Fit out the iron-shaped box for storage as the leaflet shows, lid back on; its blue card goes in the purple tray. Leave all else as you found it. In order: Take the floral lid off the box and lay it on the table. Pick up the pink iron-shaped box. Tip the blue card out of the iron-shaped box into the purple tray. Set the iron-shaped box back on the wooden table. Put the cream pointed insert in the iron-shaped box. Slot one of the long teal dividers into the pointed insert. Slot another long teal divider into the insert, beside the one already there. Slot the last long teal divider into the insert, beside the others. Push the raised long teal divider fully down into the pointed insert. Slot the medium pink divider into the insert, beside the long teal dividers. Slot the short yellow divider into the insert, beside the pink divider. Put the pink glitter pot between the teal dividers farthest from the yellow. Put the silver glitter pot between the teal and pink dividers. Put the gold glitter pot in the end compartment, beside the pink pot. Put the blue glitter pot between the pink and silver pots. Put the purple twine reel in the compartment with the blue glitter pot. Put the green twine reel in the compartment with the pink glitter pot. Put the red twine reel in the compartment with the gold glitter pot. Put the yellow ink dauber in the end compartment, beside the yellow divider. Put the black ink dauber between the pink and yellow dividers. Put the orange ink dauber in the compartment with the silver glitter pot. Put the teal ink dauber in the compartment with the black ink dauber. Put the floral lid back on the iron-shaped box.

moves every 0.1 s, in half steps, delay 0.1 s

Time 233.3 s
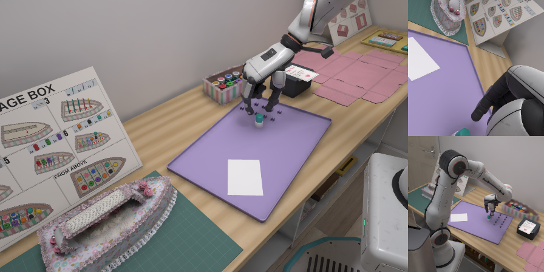C539 R537624431497600499403497477021t521536677i522596678m509562606r486557594l470555584e604497371

R498520499499498502500
R499524497
R501522498
R501514498
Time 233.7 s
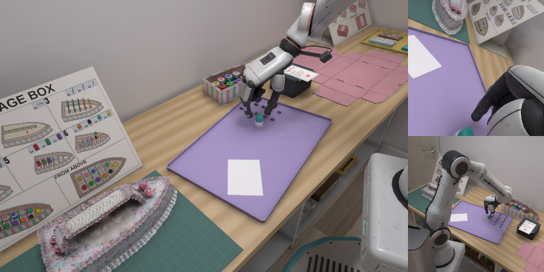C539 R536628431496600499403496476021t521536677i522596678m509562606r486557594l470555584e603498374

hold
hold
hold
R500498500t500507500i499495500
Rt500512500i500489500
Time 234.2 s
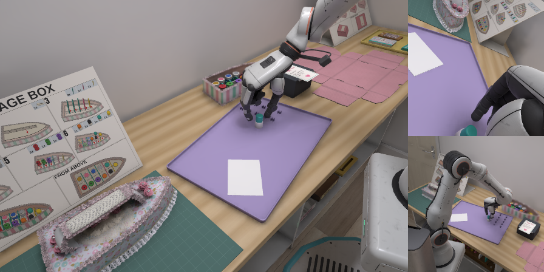C539 R536630431496600499403496476021t521536677i522596678m509562606r486557594l470555584e602499375

Rt500504499i500497499m500500499
Rt501508498i501493498m500500497r499500497l500501498
Rt500503500i500496500m500501500r499500500l500500501
Rt500502500i500498500l500500501
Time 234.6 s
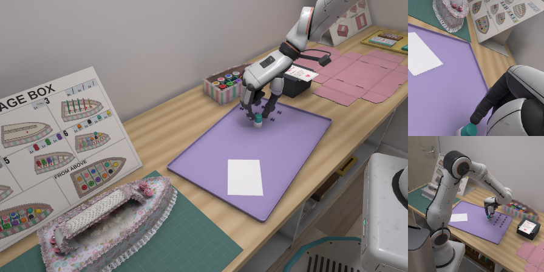C539 R536630431496600499403496476009t521545676i522589677m509562605r486557593l470556584e602499375

Rt500504499i500496499m500500498r500500499l501500499
Rt501508497i501493497m500500495r500500496l501501496
R502488501
R501470506t501508498i501493498m500500495r500500496l501501496
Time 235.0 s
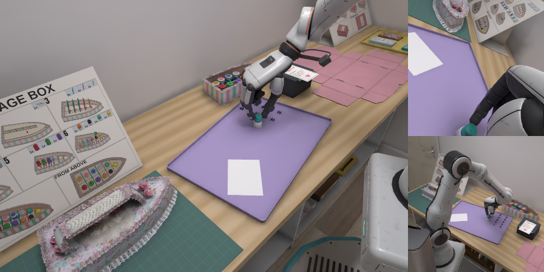C539 R536630431496600499403496476006t522547676i522586677m509562603r486557591l470556582e602499375

R500456526m500500496r500500496l501501497
R497452553500502500500m500500496r500501496l501501497
R495456580498504499500m500500496r500501496l500501497
R496464595498504499500t500507498m500500496r500501496l500501497
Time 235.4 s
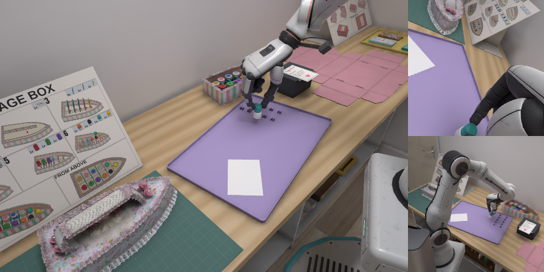C539 R536622438496600499403496477005t522548676i522586677m509563597r486558587l470557578e603499374

R495472604500504500500m500500496r500501496l500501497
R495476607m500500496r500501496l500501497
R495478604502504501500m500501496l500501497
R495476604503506499500m500501497r499502498
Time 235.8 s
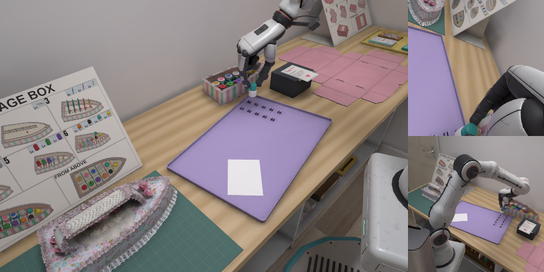C539 R535615460496600498402496479005t521548676i522586677m509563592r486559582l469559574e601505387

R494476605
R494476605502504501500
R496478602502504501500
R496482595504504500500
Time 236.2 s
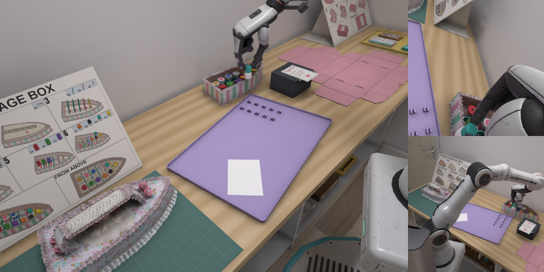C539 R533611484497600498402496482006t521548676i522586677m509564589r485560580l469559572e598517402

R495488585504504500500
R495500573
R495512566503504502500
R496522550
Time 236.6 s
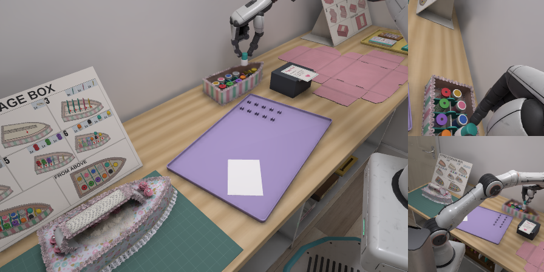C539 R532608503497600498401497484006t521548676i522586677m509564589r485560580l469559572e596534416

R499530528
R497528508
hold
R499500497
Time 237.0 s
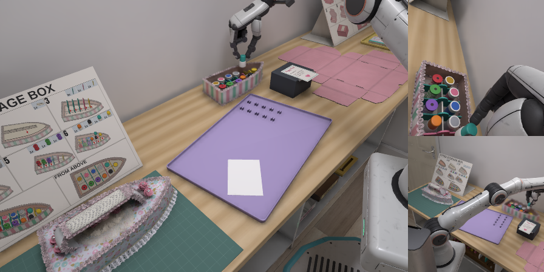C539 R532615511496600499401496486006t521548676i522586677m509564589r485560580l469559572e595546422

R501496498
hold
R501500498
R503502499501500498500
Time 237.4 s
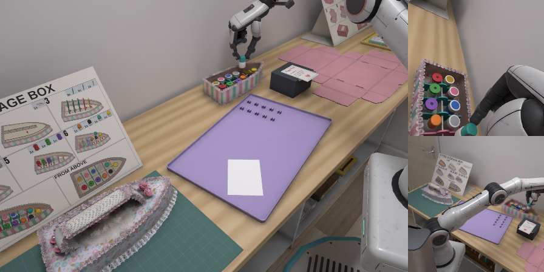C539 R532615511496600499401496486006t521548676i522586677m509564589r485560580l469559572e595546422

R503512499
R501522498
R500532496
R502536497
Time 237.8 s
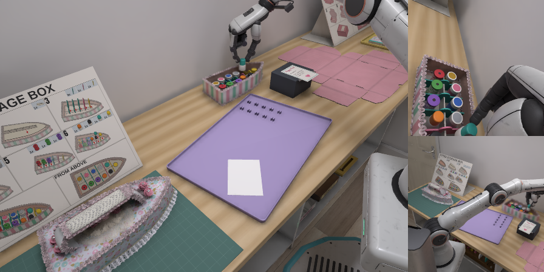C539 R532619511497600499401497486006t521548676i522586677m509564589r485560580l469559572e595547422

R501532498
R501526498
R499518497
hold
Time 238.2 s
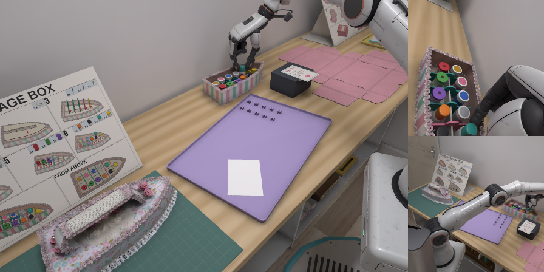C539 R532626511497600499401497486006t521548676i522586677m509564589r485560580l469559572e594548423

R501498498
hold
hold
Rt501505499i501495499
Rt500501500i500499500
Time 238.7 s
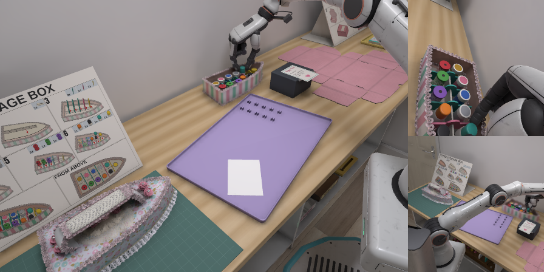C539 R532627511497600500401497486006t521548676i522586677m509564589r485560580l469559572e594548423

Rt500499500i500501500
Rt500498500i500501500
Rt500498500i500502500
Rt500498500
Rt500498500
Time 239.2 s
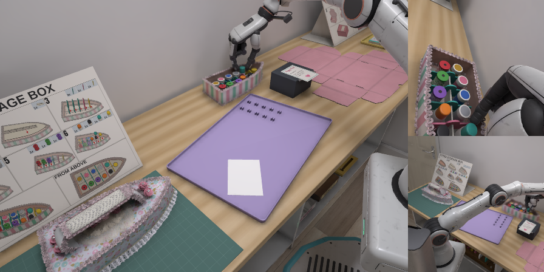C539 R532627511497600500401497486009t521546676i522588678m509564589r485560580l469559572e594548423

Rt500497500i499501500m500501504r500498505l500499502
R500492496t500497500i499502500m500500507l501497508
R500474496t500497500i499502500m500496509r501496507l500498505
R495454490500502500500m500498509r501499508l501498508
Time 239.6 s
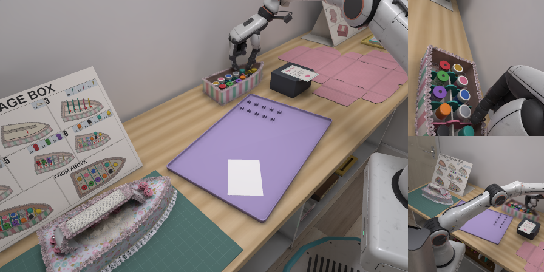C539 R532627511497600500401497486013t521543676i522591678m509564593r485559584l469558575e594548423

R484446466500506500500i500501500m499501505r500499506l501499506
R471448438500508500500m499502505r500501505
R460462419500512500500m499500503
R455476411500514500500m500500503r500500502
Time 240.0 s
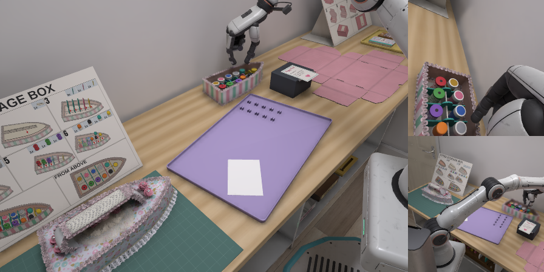C539 R528617504497600500401496489015t521541676i522593678m509563601r486557592l470556583e594535416

R452486405500514500500t501499501m500500503l500500501
R452488402500516500500m500500502
R449490398500516500500
R450488401500514500500
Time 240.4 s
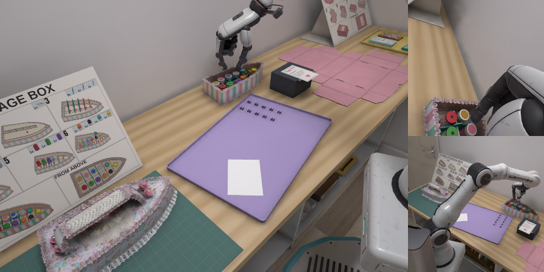C539 R518613484497600500400497501016t521540677i522593678m509562605r486557594l469556585e592516399

R450490401500514500500
R449490402500516500500
R448490400498516499500
R450488401500514500500
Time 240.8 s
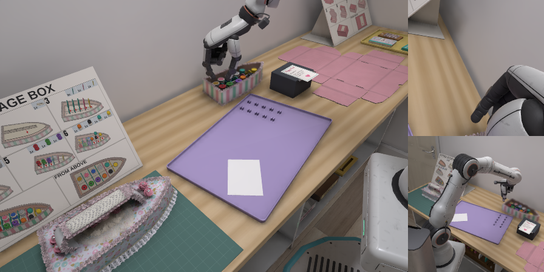C539 R506612463497600501401497514016t522540677i522593678m509562605r486557594l469556585e592505383

R448490400500514500500
R450490401500516500500
R450490401500516500500
R450490401499514502500
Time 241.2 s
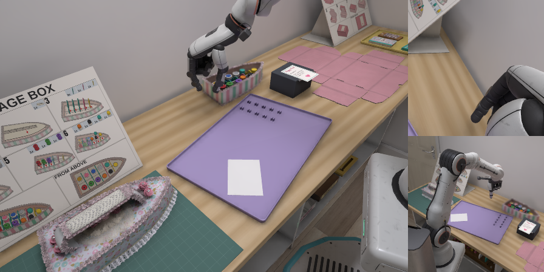C539 R495610442498600501403498526016t522540677i522593678m509562605r486557594l469556585e592499370

R449490405499514502500
R452490409498514499500l501500500
R460490422498512499500
R472494441499510502500
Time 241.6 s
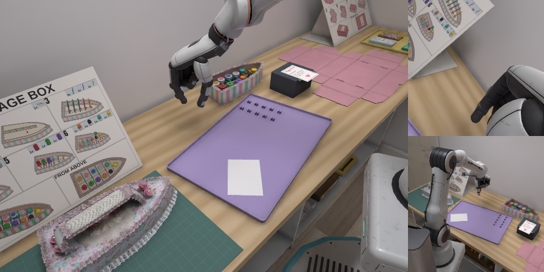C539 R484608421499600501407499536016t522540677i522593678m509562605r486557594l470556585e593497360

R475494450499508502500
R475494450499508502500m499500501
R475494450500508500500
R477496451498508499500
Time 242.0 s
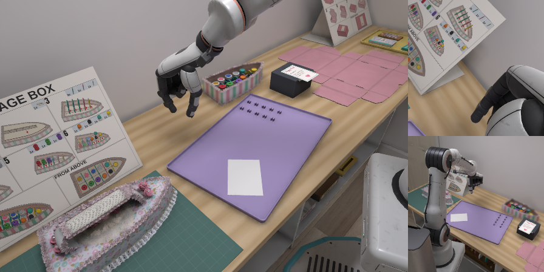C539 R478608409499600501410498543016t522540677i522593678m509562605r486557594l470556585e592496356

R477494451497508501500i501499500
R474494448499508502500
R465494429500510500500m499500500
R457494412498514499500
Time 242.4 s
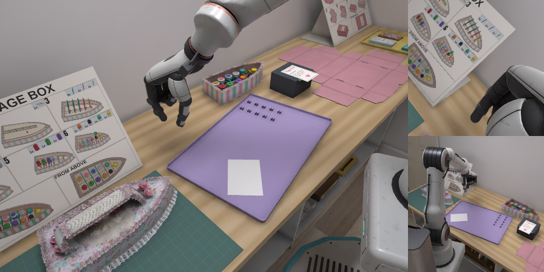C539 R472607398499600501413499549016t522540677i523593678m508562606r486557594l470556585e591496353

R451492404498516499500
R449490402500516500500m499500500
R451492404500516500500
R450490401499516502500m499500500
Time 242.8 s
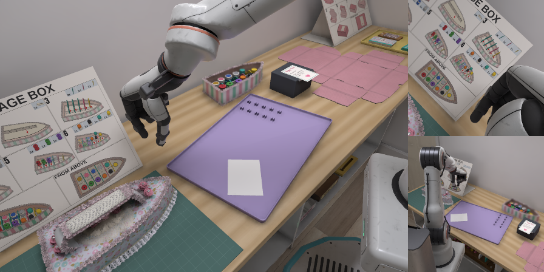C539 R462606378500600501419500558016t522540677i523592678m507562606r486557594l470556585e585498348

R452490405498514499500i501500500m499500500
R452492405498514499500
R453492410500514500500i501500500m498500500
R458492418499512502500
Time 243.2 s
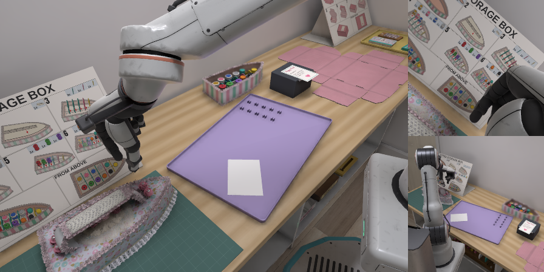C539 R450604356500600500427500568015t522540677i524592678m506562606r486557594l470556585e575502341

R469494437497510501500
R480496458498506499500i500501500m499500500
R490496479m499500500
R500496493499500502500i501501500m498500500
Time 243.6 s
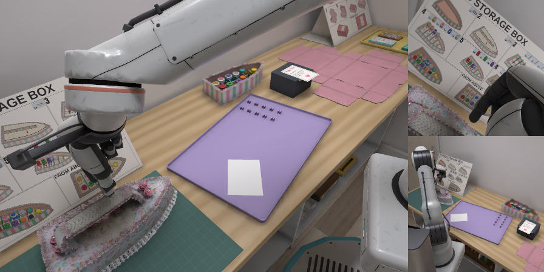C539 R443603342501600500432500574015t522540677i525592678m505562606r486557594l470556585e567507336

hold
Rm498500500
R502498501i500501500
Ri501501500m498500500
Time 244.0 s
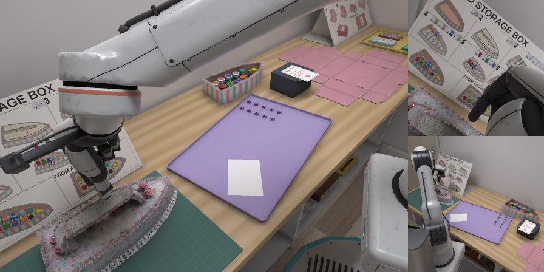C539 R442603341500600500432500574015t522540677i528591678m503562606r486557594l470556585e567507335

R502498504
Rm498500500
Ri500501500m498500500
R503498502m498500500
Ri500501500
hold
Rt500498500i502503501
